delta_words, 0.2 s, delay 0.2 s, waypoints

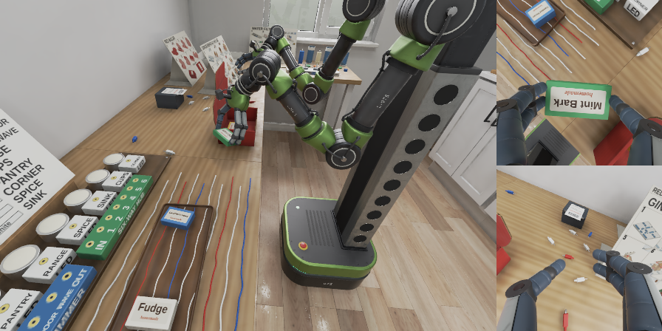R -32 311 1207, -85 53 3, -19 -36 91, 40, tips 0 -29 146, 12 28 147, -12 28 146. L -58 366 635, -31 92 -25, -57 3 82, 89, tips 0 52 145, 12 -54 146, -12 -54 146. Base. Camera 506, 2 62 79, 100 -4 0

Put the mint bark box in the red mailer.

R near 1 open 1t500500500i500500500m500500500 L right 50 away 140 tipaway 2 cw 23 tipright 1 close 14t500481499i500516500m500516500 B500500500
